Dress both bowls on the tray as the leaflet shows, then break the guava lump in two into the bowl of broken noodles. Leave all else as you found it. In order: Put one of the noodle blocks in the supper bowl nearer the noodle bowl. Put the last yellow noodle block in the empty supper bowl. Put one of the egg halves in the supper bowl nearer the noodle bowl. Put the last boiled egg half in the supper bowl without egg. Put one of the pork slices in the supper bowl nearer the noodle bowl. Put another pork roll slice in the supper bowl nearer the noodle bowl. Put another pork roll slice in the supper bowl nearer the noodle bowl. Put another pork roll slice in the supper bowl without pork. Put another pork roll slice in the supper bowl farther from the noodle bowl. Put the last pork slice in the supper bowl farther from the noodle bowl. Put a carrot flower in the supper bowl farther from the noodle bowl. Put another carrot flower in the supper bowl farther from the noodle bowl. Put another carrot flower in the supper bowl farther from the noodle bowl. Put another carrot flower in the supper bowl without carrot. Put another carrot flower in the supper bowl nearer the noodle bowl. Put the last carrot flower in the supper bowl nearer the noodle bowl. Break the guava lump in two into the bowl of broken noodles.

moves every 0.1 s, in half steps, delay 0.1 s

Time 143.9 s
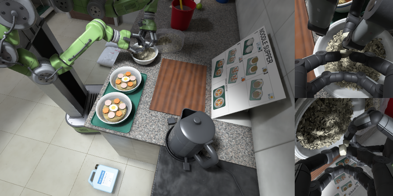C559 R493639415578558523526436573009t518487646i518512646m482506644r482493644e383629361 L499649425491585448419524554011t519515632i518489631m482494629r482506629e430612464

R496516498492500527500m500500499 L506498508527500494500
R497510499495500518500i500495498r500500499 L502498506518500498500
Rt501503499 Lt500494497r500495498
L498498501502500499500
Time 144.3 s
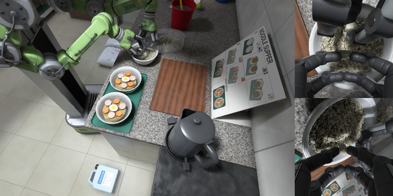C559 R493643414566573519537447576010t518486646i518512646m482508644r482493645e390627366 L501649427494594465420516558011t519516631i518489631m482494629r482506629e431610461

R497500499i499496499
hold
Rt500501499i500498499 Lt500497499i500505497m500502499r500498499
R498498501t499500500i500499500 L498498501t500501500i500501500m500501500r500499500
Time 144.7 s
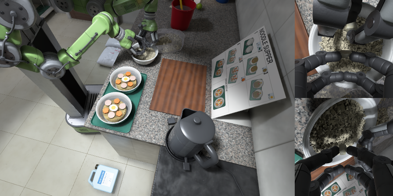C559 R493643414565573519537447576010t519486646i518512646m482507644r482492644e390627366 L501649427494594466420516558011t519515631i518489631m482494629r482506629e431610461

R498496501t500499500i500501500m500501500r500499500 L498496501i500499500m500499500r500501500
R497494499t500498500i500502500m500502500r500498500 L497494499t500502500i500498500m500498500r500502500
Rt500498500i500502500m500503500r500497500 Lt500502500i500496500m500497500r500504500
R499496498t500497500i500503499m500504500r500496500 L497496499t500507499i500492499m500489500r500511500
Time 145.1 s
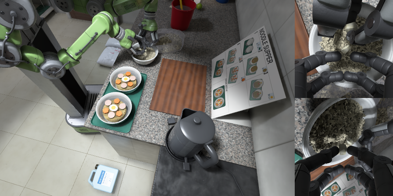C559 R493643414565573519537447576013t519485646i518513647m482508644r482492644e390627366 L501649427494594466420516558013t519517632i518488631m482493630r482507630e431610461

R497490499t500492500i500509500m500512501r500488501 L499490503t500511499i500488500m500483501r500517501
R494480499t500486500i500515500m500518502r500482502 L501480504t500514501i500484500m500480501r500520501
R488466493t500484500i500517500m500521502r500480502 L503466512t500512504i500485502m500482503r500518503
R478454486t500490500i500513500r500485501 L504456524t500507502
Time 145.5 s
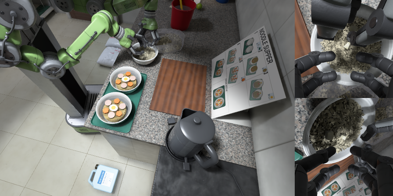C559 R492641414565573519537447576029t519477646i518521646m482518645r482481645e391626367 L501647428494594466420516558035t519528631i518477631m482478630r482522631e431609461

R466452475m500509501 L505450540t500502501
R456454467 L506452554t500500499
R452460465e469496483 L506460559
R457472469e475506485 L503472551
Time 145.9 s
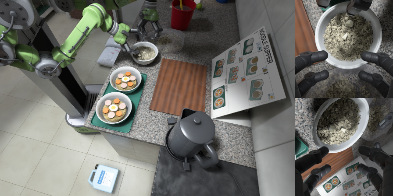C559 R486632409565573520537447576051t519467646i518533646m482533647r482467646e387624364 L503637435494594466420516558051t519534633i518467633m482467633r482534633e433602463

R470484477e484510491 L502482538
R480490485 L503490525
R489494491 L500494514
R492498496 L499496506
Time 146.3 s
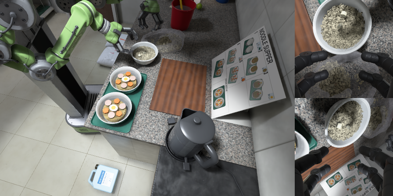C559 R479627404565573520537447576051t519467646i518534646m482533647r482467646e382625362 L504633444494594466420516558051t519534633i518467633m482467633r482534633e434598467

Re507506503
hold
hold
hold
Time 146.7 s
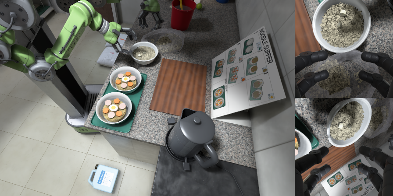C559 R478627404565573519537447576051t519467646i518534646m482533647r482467646e382625362 L504633445494594466420516558051t519534633i518467633m482467633r482534633e434597467

hold
hold
hold
hold
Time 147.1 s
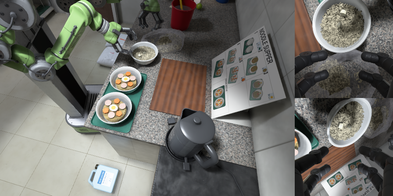C559 R478627404565573519537447576051t519467646i518534646m482533647r482467646e382625362 L504633445494594466420516558051t519534633i518467633m482467633r482534633e434597467

hold
hold
hold
hold
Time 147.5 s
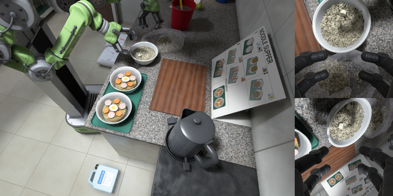C559 R478627404565573519537447576051t519467646i518534646m482533647r482467646e382625362 L504633445494594466420516558051t519534633i518467633m482467633r482534633e434597467

hold
hold
hold
hold
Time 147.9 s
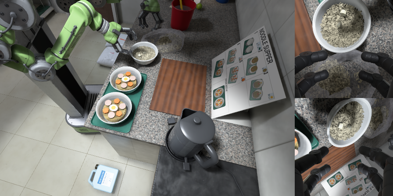C559 R478627404565573519537447576051t519467646i518534646m482533647r482467646e382625362 L504633445494594466420516558051t519534633i518467633m482467633r482534633e434597467

hold
hold
hold
hold
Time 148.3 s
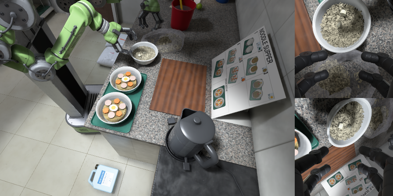C559 R478627404565573519537447576051t519467646i518534646m482533647r482467646e382625362 L504633445494594466420516558051t519534633i518467633m482467633r482534633e434597467

done
